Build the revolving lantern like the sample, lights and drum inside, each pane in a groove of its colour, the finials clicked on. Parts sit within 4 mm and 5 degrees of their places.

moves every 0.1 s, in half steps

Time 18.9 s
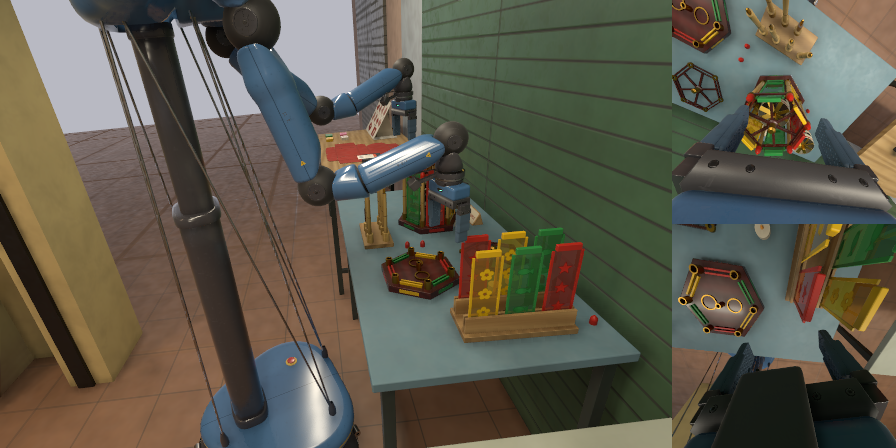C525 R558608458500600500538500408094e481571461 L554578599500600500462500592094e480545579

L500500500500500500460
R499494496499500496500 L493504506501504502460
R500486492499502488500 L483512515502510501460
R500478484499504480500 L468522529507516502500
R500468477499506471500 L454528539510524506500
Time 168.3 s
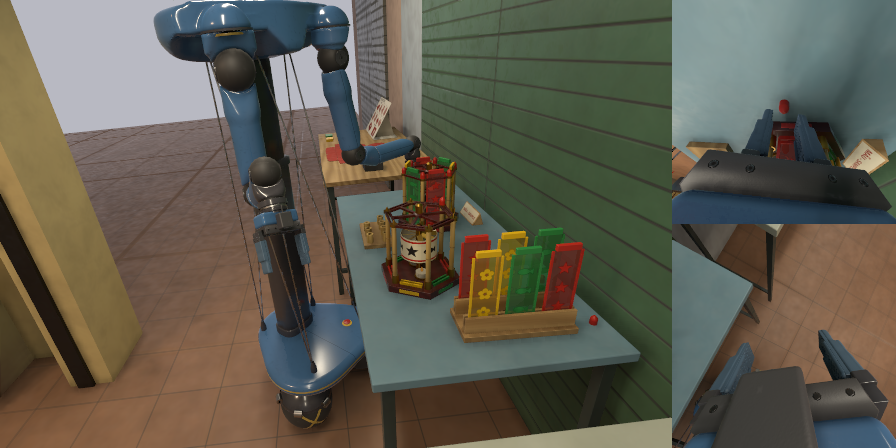C525 R460611435517585451426479436094e426596531 L571657648496595469599500487032e506595623

hold
hold
hold
L498514492500498500500
L496528486
L498536484
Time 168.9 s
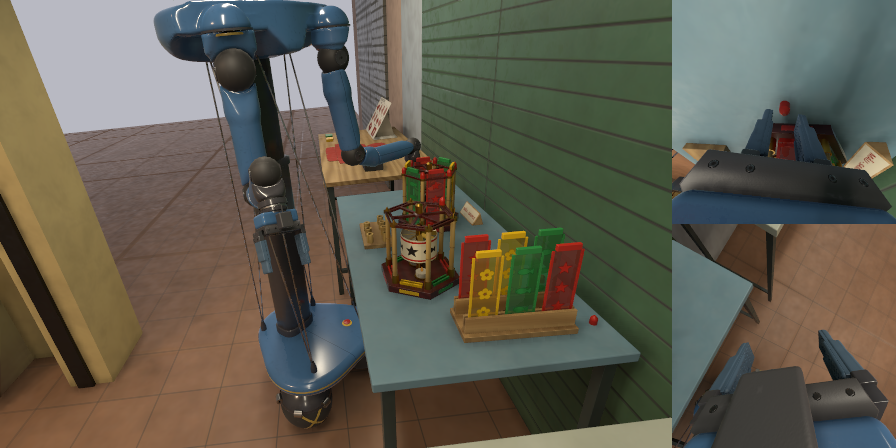C525 R460611435517585451426479436094e426596531 L571659646496595469599500487032e505595622

L498536486
L497532490
L498524494
L499512496
hold
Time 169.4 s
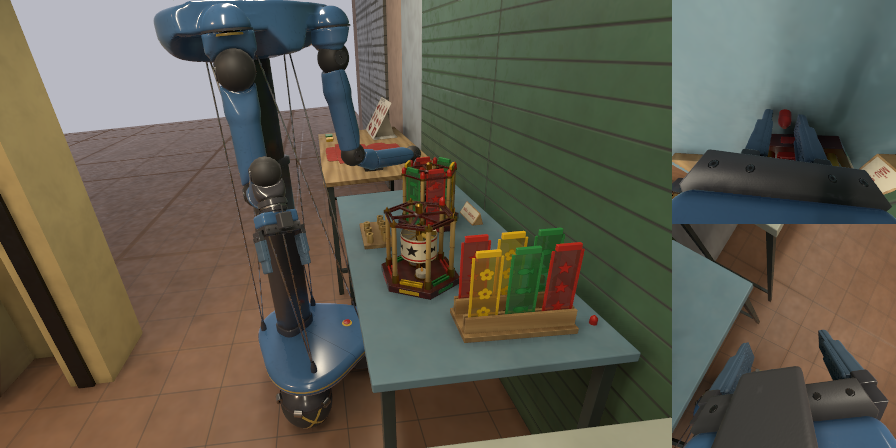C525 R460611435517585451426479436094e426596531 L570668644496595469599500487032e505595622

hold
L500500500500500500468
hold
hold
hold
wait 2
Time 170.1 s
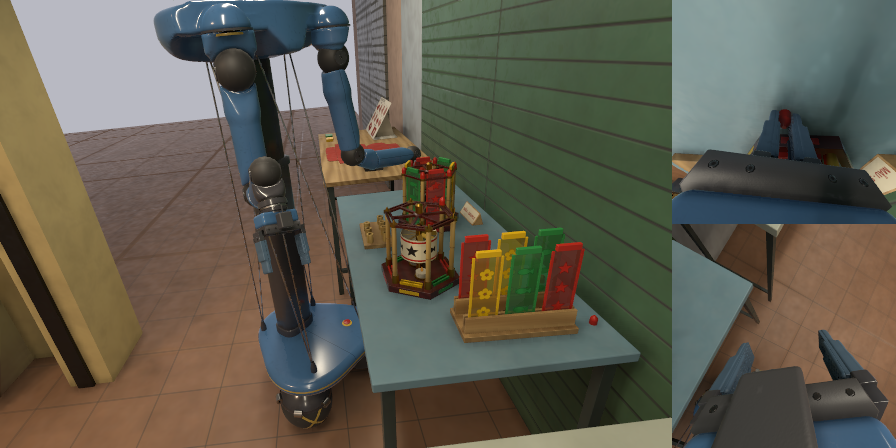C525 R460611435517585451426479436094e426596531 L570668644496595469599500487017e505595622

hold
hold
L500480500
L506460500
L529450499499504504500
L557448495496508507500
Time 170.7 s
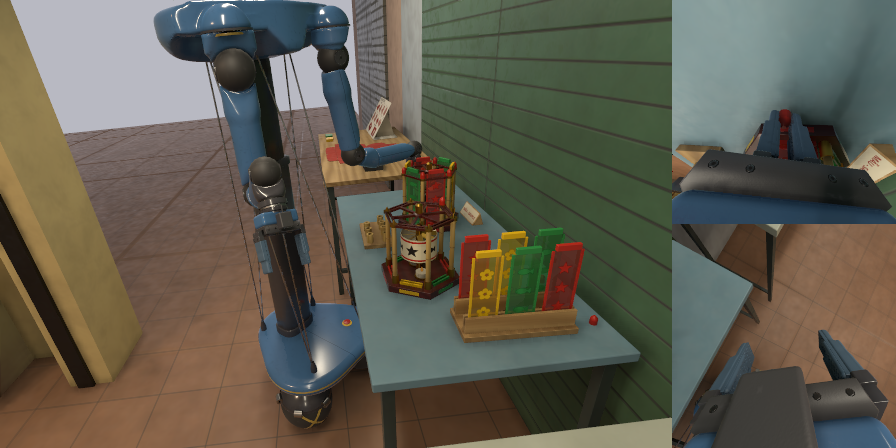C525 R460611435517585451426479436094e426596531 L571662644496595469599500487016e507595622

L578452490496508507500
L591460482498508507500
L592462474499506504500
L588460465499504502500
L581460456499506502500
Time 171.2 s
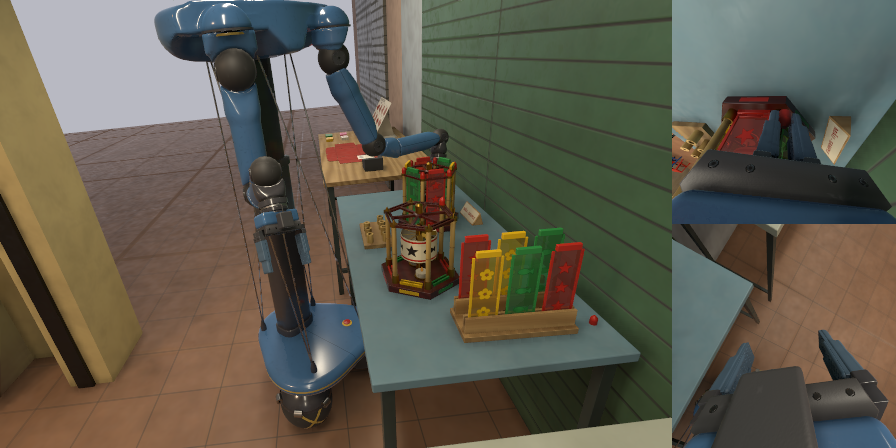C525 R461611435517585451426478436094e426596531 L597649637487594468598506480016e529588628

L577460447499506504500
L570462436499504504500
L564462429501504502500
L554464422501506502500
L544466414499506502500
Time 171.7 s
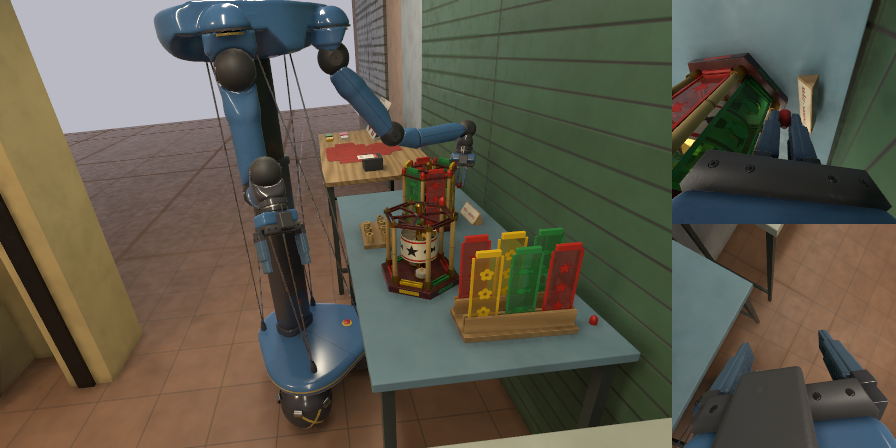C525 R460611435517585451426478437094e426596531 L615639619482593469596510474016e547579624

L532466409500506500500
L523468405500504500500
L510470402500504500500
L499472401500504500500
L489474402500504500500
